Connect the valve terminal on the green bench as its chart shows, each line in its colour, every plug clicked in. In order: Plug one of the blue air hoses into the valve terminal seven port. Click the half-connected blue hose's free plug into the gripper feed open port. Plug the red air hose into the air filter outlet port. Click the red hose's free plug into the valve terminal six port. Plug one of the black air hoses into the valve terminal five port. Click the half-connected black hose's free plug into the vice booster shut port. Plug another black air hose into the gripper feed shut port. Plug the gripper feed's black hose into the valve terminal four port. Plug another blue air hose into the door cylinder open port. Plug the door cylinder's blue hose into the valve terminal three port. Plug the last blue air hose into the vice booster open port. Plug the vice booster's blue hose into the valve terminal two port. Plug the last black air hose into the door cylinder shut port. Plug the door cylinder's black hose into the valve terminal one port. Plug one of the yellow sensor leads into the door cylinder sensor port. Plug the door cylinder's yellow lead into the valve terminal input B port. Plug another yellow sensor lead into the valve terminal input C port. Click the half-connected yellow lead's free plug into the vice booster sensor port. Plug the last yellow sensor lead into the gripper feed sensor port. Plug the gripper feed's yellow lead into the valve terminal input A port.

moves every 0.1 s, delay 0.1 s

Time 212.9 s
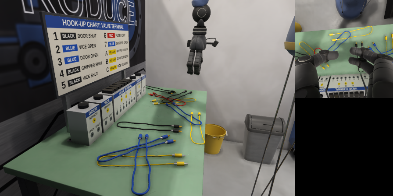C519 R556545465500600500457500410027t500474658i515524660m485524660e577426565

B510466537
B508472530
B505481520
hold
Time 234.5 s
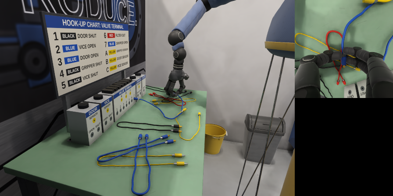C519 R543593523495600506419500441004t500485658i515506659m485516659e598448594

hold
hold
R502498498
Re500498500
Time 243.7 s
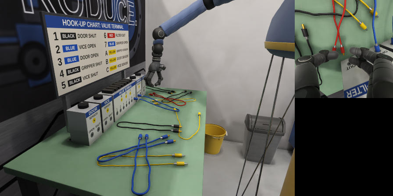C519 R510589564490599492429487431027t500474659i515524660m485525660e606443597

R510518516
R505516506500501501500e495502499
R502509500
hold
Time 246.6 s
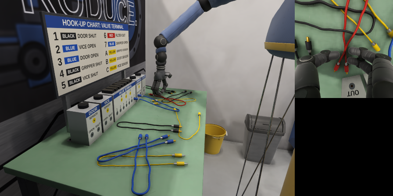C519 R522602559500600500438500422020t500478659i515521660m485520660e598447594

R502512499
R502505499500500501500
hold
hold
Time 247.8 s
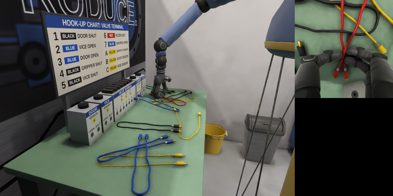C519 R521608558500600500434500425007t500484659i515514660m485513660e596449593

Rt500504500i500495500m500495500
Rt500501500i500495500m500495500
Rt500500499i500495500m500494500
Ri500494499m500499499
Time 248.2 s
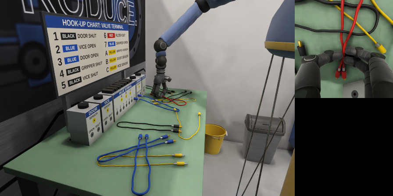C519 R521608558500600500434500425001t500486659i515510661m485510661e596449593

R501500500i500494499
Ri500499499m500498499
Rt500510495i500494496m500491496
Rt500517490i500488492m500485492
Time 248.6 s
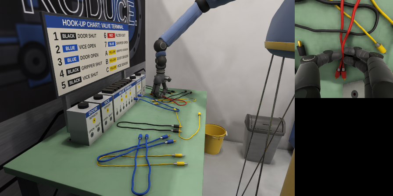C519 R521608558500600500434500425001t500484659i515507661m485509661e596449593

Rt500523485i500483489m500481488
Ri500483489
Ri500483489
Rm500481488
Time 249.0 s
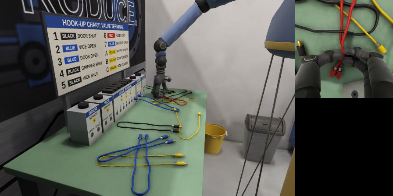C519 R521608558500600500434500425000t500487658i515507659m485507660e596449593

hold
R502498499
R503492500500498500500
R505486502500494500500i500483489
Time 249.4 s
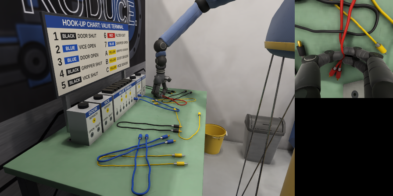C519 R521608558500600500434500425000t500487658i515506659m485507660e596449593

R511483505500486500500
R518484508500478500500
R521490510501473500500
R521495510501471500500
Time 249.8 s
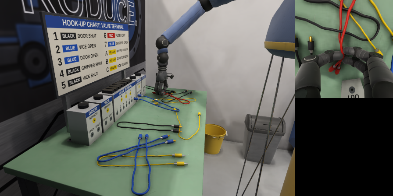C519 R526603561500600500449500414000t500487658i515506659m485506660e603446596

R519498509500470499500
R519498509500470499500
R519499509500471499500
R520499510500471500500
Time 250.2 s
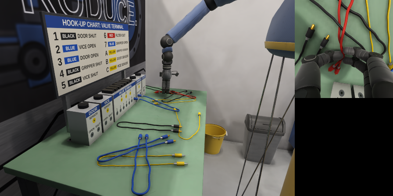C519 R534602565500600500490500400000t500487658i515506659m485506660e611445598

R521502510500473500500
R521505510501478500500
R516508507501486500500
R509509504500492500500
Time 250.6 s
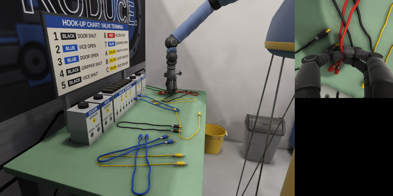C519 R542604569500600500528500404000t500487658i515506659m485506660e618444599

R504505501
hold
hold
hold
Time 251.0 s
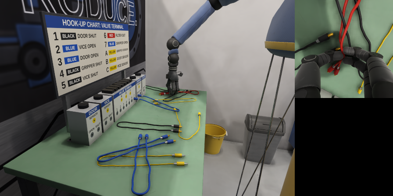C519 R544606571500600500535500406000t500488658i515506659m485507660e619444599

R500496497
R498491493
R493487486t500518488i500486491m500484490
R490489480
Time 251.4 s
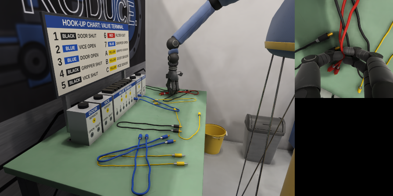C519 R544605570500600500535500406000t500488658i515506659m485506660e619444599

R489497478i500485491m500483490
R490504480e477503495
R494509487t500520486i500484490m500482489
R496509492
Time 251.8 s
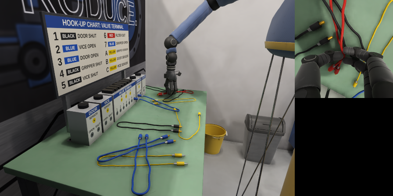C519 R540603563500600500535500406000t500488658i515506659m485507660e613445598

Ri500483489m500481488
R501500498
hold
hold
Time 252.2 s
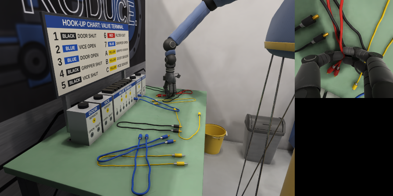C519 R538606560500600500535500406000t500488658i515506659m485506660e609446597

hold
R503492494
R506486489500502500500
R511486480500506500500
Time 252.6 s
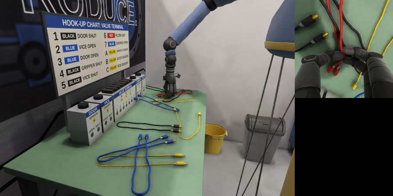C519 R538606560500600500535500406000t500488658i515505659m485506660e610446598

R516491471500510501500
R518495466500514501500
R519498465500518500500
R518499464500521500500
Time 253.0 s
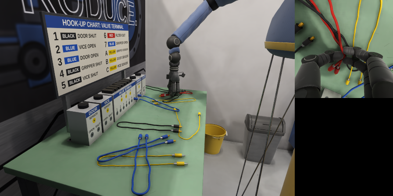C519 R543602551499600500525500403000t500488658i515505659m485506660e612445598

R519499464500523500500
R519498465499524500500e491503497
R519498465499525500500
R518498465499524500500
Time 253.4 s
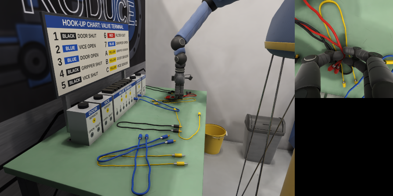C519 R551602534500600500489500401000t500488658i515505659m485506660e609447597

R519499465499523500500
R518499464500521500500
R519500464500519500500
R517502467500515500500t500521486
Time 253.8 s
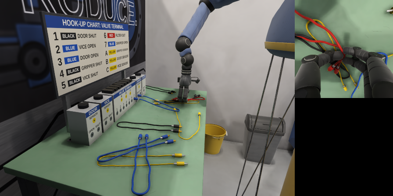C519 R558602521500600500460500408000t500488658i515505659m485506660e603450595

R516504471499510500500e483508492
R512508479499506500500e485507492
R507510487e491508494
R504507494500501500500
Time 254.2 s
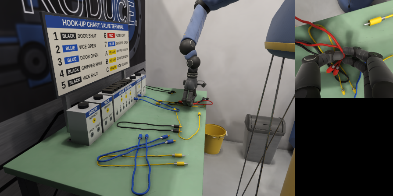C519 R565604508500600500442500418000t500488658i515505659m485506660e595454592

R502502498
hold
hold
hold
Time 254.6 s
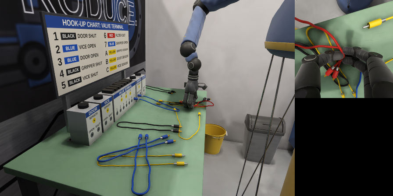C519 R565607507500600500442500419000t500488658i515505660m485506660e593456591

Rt500520486i500484490m500482489
Rt500510492i500494494m500493494
Rt500496498i500510499m500509499
Rt500487500i500518500m500517500
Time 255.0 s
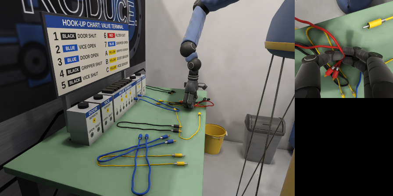C519 R565607507500600500442500419000t500488658i515505660m485506660e593456591

Rt500485502i500520501m500519501
Rt500488502
Rt500493501i500505501m500506501
Ri500500501m500501501
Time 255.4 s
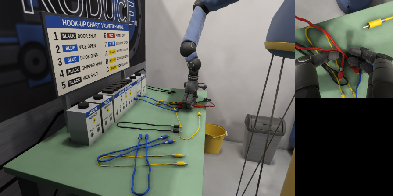C519 R565606507500600500442500419024t500476658i515522659m485522659e593456591

Rm500499501
Rm500498500
Rt500501501
hold
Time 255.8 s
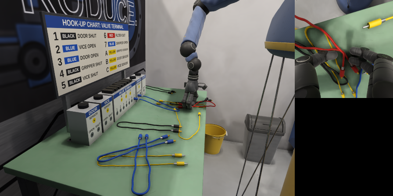C519 R565607507500600500442500419031t500471658i515524660m485525660e593456591

Rt500502500
Rt500502500
hold
R501497499
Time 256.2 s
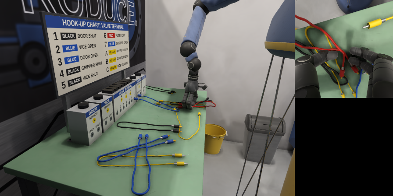C519 R565607507500600500442500419029t500473659i515524660m485524660e593456591

R500489500
R498479502
R491469509
R483464516501499500500
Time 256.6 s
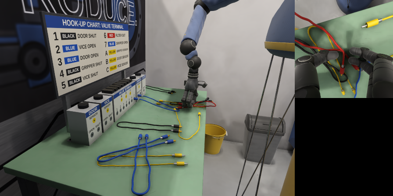C519 R565604507500600500442500419028t500474659i515524660m485524660e595454592

R478470521
R477483521
R484498514
R493509505
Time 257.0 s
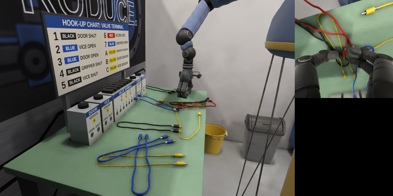C519 R557591515500600500442500418028t500474659i515524660m485524660e603448595

R499509500
hold
hold
hold
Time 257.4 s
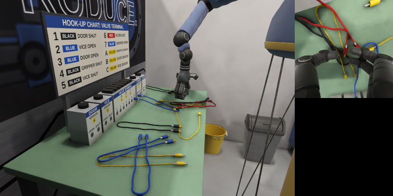C519 R555594517500600500442500418028t500474659i515524660m485524660e601449595

hold
R499495493500498500500e495498498
R497492487501494500500e487499495
R497494486503484499500e479501492
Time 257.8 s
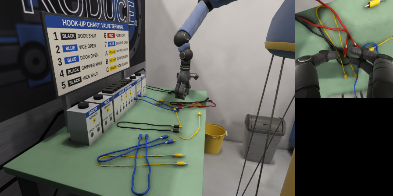C519 R555594517500600500443500418028t500474659i515524660m485524660e600448595

R498497488505472497500e472503489
R499500488508462497500e464505485
R499502488509458498500e464507484
R500504490508464499500e471507486
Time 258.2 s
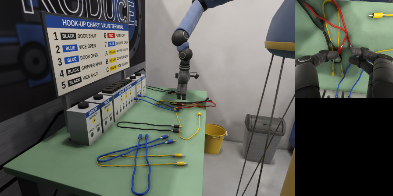C519 R553592512501600505470505405028t500474659i515524660m485524660e588449590

R500504491506473500500
R500507490504486500500
R500510490
R499506493
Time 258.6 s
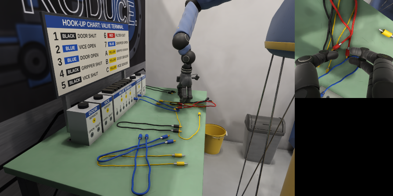C519 R552595508497599515517515403028t500474659i515524660m485524660e577453584

R500501497
hold
hold
hold
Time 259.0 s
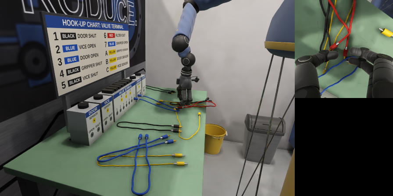C519 R552597507497599516517516403028t500474659i515524660m485524660e574454583

R500505499497495502500
R500512499495491504500
R501517500495492505500
R500518500496494504500
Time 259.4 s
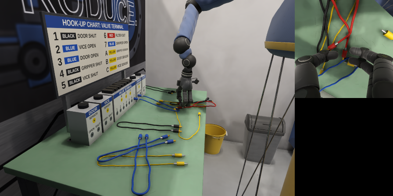C519 R552600506494599512523513404028t500474659i515524660m485524660e579455585

R501516500
R500511499
R500505498
hold
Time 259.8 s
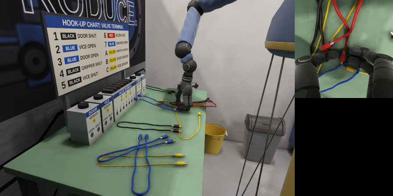C519 R551607506491599509528511405027t500474659i515524659m485524660e582458586

R501500500
Ri500501501
hold
Rt500502500i500500502m500498500
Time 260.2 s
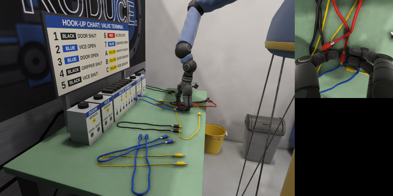C519 R551607506491599508528510404027t500474659i515524659m485524660e583458586

Rt500505500i500496501m500495500
Rm500495500
Rt500505500i500496501m500495500
Ri500496501m500495500
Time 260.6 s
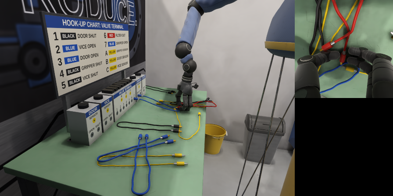C519 R551607506491599508528510404019t500478659i515520659m485520660e583458587

Rt500503500i500496501m500495500
Rt500503500i500496501m500495500
Rt500504500i500496501m500495500
Rt500499500i500496501m500498500
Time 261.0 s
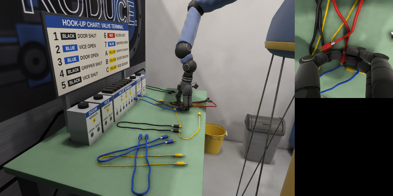C519 R551607506490599508528510404012t500481659i515516659m485515660e583458587

Rt500499499i500496500m500500499
Ri500495500
Ri500495500
hold
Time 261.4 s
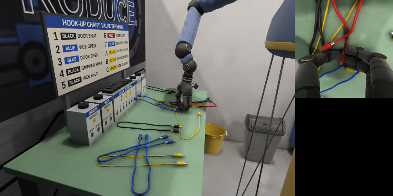C519 R551608506490599508528510404010t500480659i515512660m485514660e583458587

Rt500507497i500497498m500496498
Rt500515492i500491495m500489495
Rt500522486i500485490m500483491
Rt500522486i500483489m500483490
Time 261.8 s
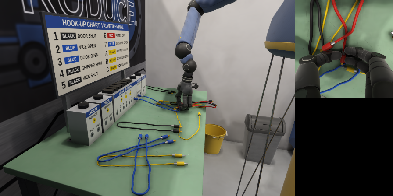C519 R551608506490599508528510404006t500483658i515510659m485513659e583458587

R501496499i500483490m500482490
R501491498
R501482498e506491505
R501472498t500521486i500483490e508485507
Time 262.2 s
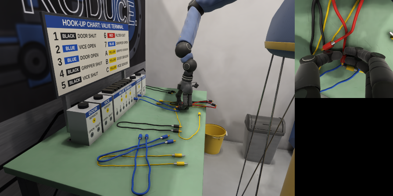C519 R551606506490599508528510404005t500484658i515510659m485513660e583457587

R501468499e511485508
R501470499e510486507
R501480499
R500490499
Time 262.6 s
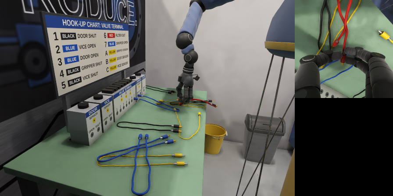C519 R552595506490599508528510404005t500484658i515510660m485513660e587452589

hold
hold
hold
hold
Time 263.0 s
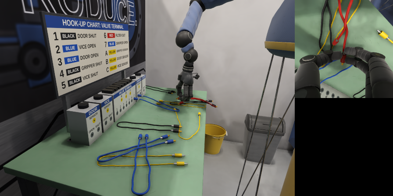C519 R551593506490599508528511404005t500484658i515510660m485513660e587451589

hold
hold
hold
hold
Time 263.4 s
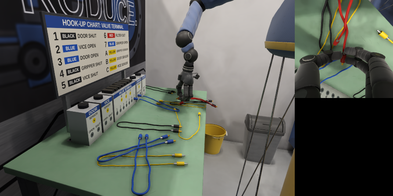C519 R551593506490599508528511404005t500484658i515510660m485513660e586451589

hold
hold
hold
R495495507500502500500
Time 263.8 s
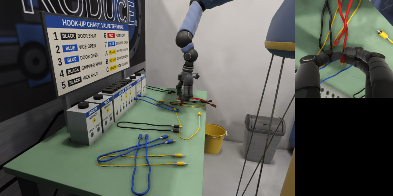C519 R551593506490599508528511404005t500484658i515510660m485513660e586451589

R488490517499504500500
R480487530499507499500
R473486540498510499500
R467488548498514499500
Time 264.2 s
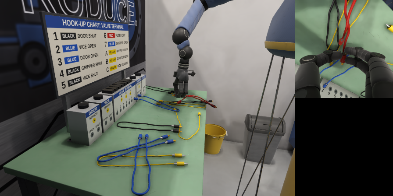C519 R545589516492599507520509403005t500484658i515510660m485513660e593448592

R464491552497517499500
R462495554497518499500e515490506
R461497555497518499500
R461498555498518500500
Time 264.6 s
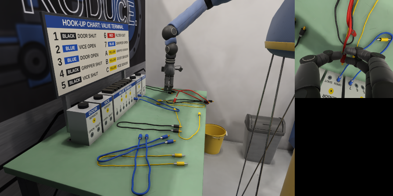C519 R531587535494600504500504400005t500484658i515510660m485513660e602444596

R463501554498516500500
R465507550498512500500
R468513541499508500500
R474522527500505501500e475508491
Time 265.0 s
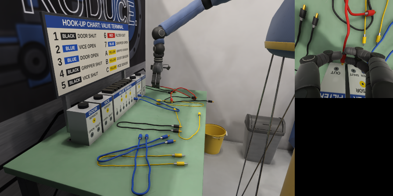C519 R514589560497600501476500403005t500484658i515510660m485513660e602443595

R480526512e474509490
R485519505
R488509502
R493502501
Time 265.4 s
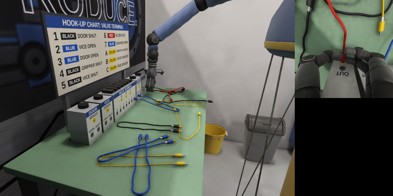C519 R506598566496600501473500404005t500484658i515510660m485513660e592446592

hold
hold
hold
hold
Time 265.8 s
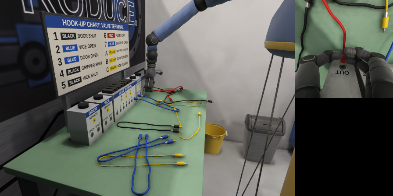C519 R503599567496600501473500404005t500484658i515510660m485513660e591447592

R498497499
R496495499
R496496499
R498499500
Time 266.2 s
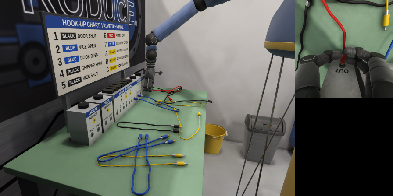C519 R502599567496600501473500404005t500484658i515510660m485513660e590447591

R498500500
R498500500
R498499500
R498498500
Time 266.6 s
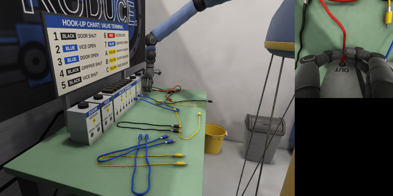C519 R501599567496600501473500404005t500484658i515510660m485513660e589447591

R497498500
R496498500
hold
hold
